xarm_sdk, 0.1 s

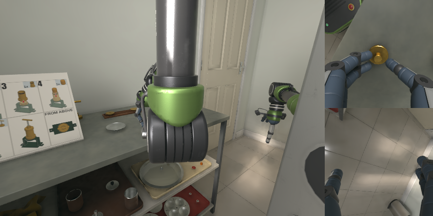R 444 -428 724, 39 -22 -89, 74 -51 45, 126, tips 0 -75 146, 12 74 147, -12 74 147. L 423 238 824, -1 0 -100, 57 82 0, 23, tips 0 21 145, 12 -20 147, -12 -20 147. Base. Camera -187 296 1093, 93 -19 -30, -20 -98 0
right.set_servo_cartesian([444.5, -427.7, 723.8, 153.3, -1.9, 56.5])
right.set_gripper_position(850)
right.move_thumb(0.0, -74.9, 145.6)
right.move_index(11.5, 73.7, 146.7)
right.move_middle(-11.5, 73.7, 146.7)
left.set_servo_cartesian([423.1, 237.5, 824.0, -179.8, -0.3, 145.2])
left.set_gripper_position(158)
left.move_thumb(0.0, 20.6, 145.2)
left.move_index(11.5, -19.8, 147.0)
left.move_middle(-11.5, -20.0, 147.0)
base.move(0.0, 0.0, 0.0)

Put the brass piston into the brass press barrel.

right.set_servo_cartesian([444.4, -427.8, 723.7, 153.3, -1.9, 56.5])
right.move_index(11.5, 73.6, 146.8)
right.move_middle(-11.5, 73.6, 146.8)
left.set_servo_cartesian([423.0, 237.2, 807.9, -179.9, -0.2, 145.2])
left.move_thumb(0.0, 20.9, 145.3)
left.move_index(11.5, -19.7, 147.0)
left.move_middle(-11.5, -19.9, 147.0)
base.move(0.0, -0.1, 0.0)
